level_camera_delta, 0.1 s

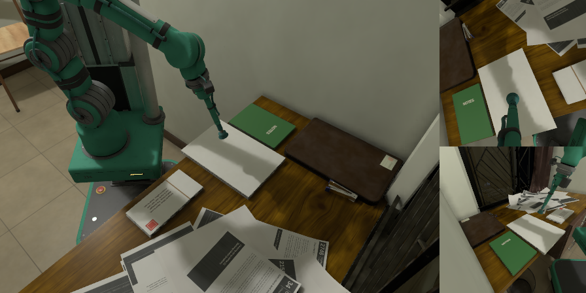R 12 713 702, 33 94 -8, -77 22 -60, 40. Camera 833, 0 74 68, 100 0 0

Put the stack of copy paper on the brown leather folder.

R498535508508512503500
